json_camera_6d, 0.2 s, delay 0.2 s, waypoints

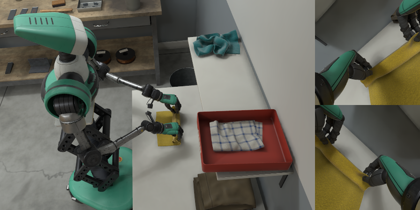R 112 166 1737, 38 57 73, 90 -42 -14, 5, tips 15 34 125, 21 54 127, 3 53 126, -12 47 122, -28 49 109. L 112 38 1852, 38 65 66, -92 18 36, 2, tips 16 -37 126, 21 -54 127, 4 -54 127, -13 -47 122, -28 -49 109. Base. Camera 2241, -6 -67 -74
{"right": {"position": [0.112, 0.166, 1.737], "rotation": [-0.227, -0.704, 0.673, 0.898, -0.419, -0.136], "gripper": 0.005, "thumb": [0.015, 0.034, 0.125], "index": [0.021, 0.054, 0.127], "middle": [0.003, 0.053, 0.126], "ring": [-0.012, 0.047, 0.122], "little": [-0.028, 0.049, 0.109]}, "left": {"position": [0.112, 0.038, 1.852], "rotation": [-0.115, 0.740, -0.663, -0.917, 0.177, 0.357], "gripper": 0.002, "thumb": [0.016, -0.037, 0.126], "index": [0.021, -0.054, 0.127], "middle": [0.004, -0.054, 0.127], "ring": [-0.013, -0.047, 0.122], "little": [-0.028, -0.049, 0.109]}, "base": [0.000, 0.000, 0.000]}

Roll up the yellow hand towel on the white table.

{"right": {"position": [0.092, 0.170, 1.741], "rotation": [-0.224, -0.690, 0.689, 0.868, -0.462, -0.181], "gripper": 0.000, "thumb": [0.016, 0.054, 0.119], "index": [0.020, 0.042, 0.122], "middle": [0.004, 0.047, 0.123], "ring": [-0.012, 0.047, 0.121], "little": [-0.028, 0.049, 0.109]}, "left": {"position": [0.087, 0.042, 1.857], "rotation": [-0.114, 0.754, -0.647, -0.889, 0.214, 0.406], "gripper": 0.000, "thumb": [0.017, -0.057, 0.118], "index": [0.020, -0.042, 0.122], "middle": [0.005, -0.047, 0.123], "ring": [-0.012, -0.047, 0.122], "little": [-0.028, -0.049, 0.109]}, "base": [0.000, 0.000, 0.000]}
